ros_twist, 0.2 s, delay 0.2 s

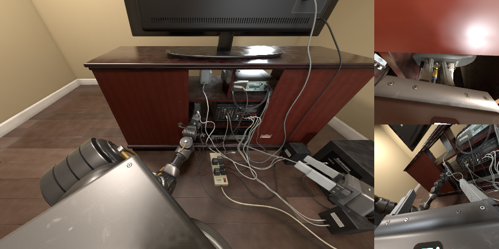R 493 -47 488, 25 97 -7, 87 -25 -43, 110. L 667 516 254, 85 50 -14, 24 -14 96, 18. Head 45 41. Camera 110 59 812, 53 53 -66, 70 -71 0

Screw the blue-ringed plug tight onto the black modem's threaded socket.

right_twist: {linear: {x: 0.000, y: 0.000, z: 0.000}, angular: {x: 0.00, y: 0.00, z: 0.00}}
right_gripper: {position: 0.110}
left_twist: {linear: {x: 0.002, y: -0.001, z: -0.026}, angular: {x: -0.97, y: -1.70, z: 0.01}}
left_gripper: {position: 0.018}
head: {pan: 0.00, tilt: 0.00}
